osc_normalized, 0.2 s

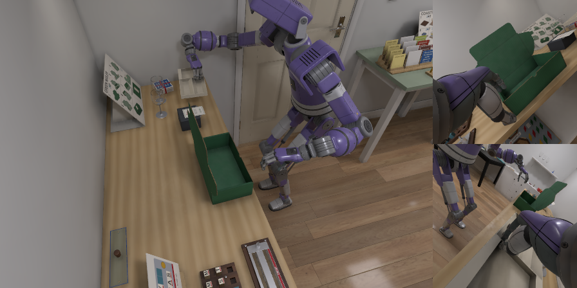R 459 -377 931, -2 6 -100, -14 99 7, 0, tips 16 41 124, 21 54 125, 2 49 125, -12 47 121. L 336 411 944, 39 -13 -91, -86 28 -42, 65, tips 15 -7 124, 21 -87 125, 4 -87 126, -13 -88 122. Base. Camera 745 1053 1820, -18 -68 -71, -96 28 -2

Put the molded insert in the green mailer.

[-0.023, 0.077, 0.015, 0.025, -0.016, 0.082, 1.00, 0.000, 0.000, 0.000, 0.000, 0.000, 0.000, 0.000, 0.000, 0.000, 0.000, 0.000, 0.000, 0.000, 0.000, 0.000, 0.000, 0.000, 0.000, -0.35, 0.000, 0.000, 0.000, 0.000, 0.000, 0.000, 0.000, 0.000, 0.000, 0.000, 0.000, 0.000, 0.000, 0.000, 0.000]
